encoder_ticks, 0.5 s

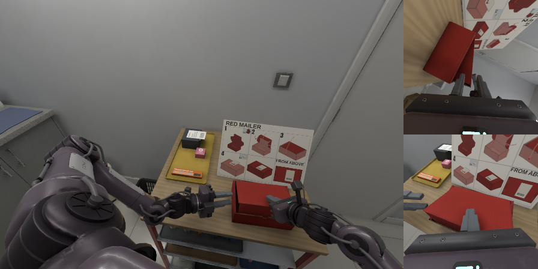R joints 48 28 -69 93 -34 -23 -119, 550 79 992, 42 64 -64, 84 -55 0, 0. L joints 39 73 -105 109 45 7 -14, 460 207 977, 81 -56 -18, 33 17 93, 28. Torso joints 847. Base. Head 40 38. Camera 121 58 1571, 60 51 -62, 64 -76 0
2597,2371,1268,3103,1658,1790,693,0,2493,2877,853,3286,2556,2131,1892,28,847,0,0,2048,2505,2479

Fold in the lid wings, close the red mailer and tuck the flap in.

2566,2388,1246,3107,1703,1800,659,0,2498,2949,856,3358,2541,2139,1880,28,847,0,0,2048,2503,2479
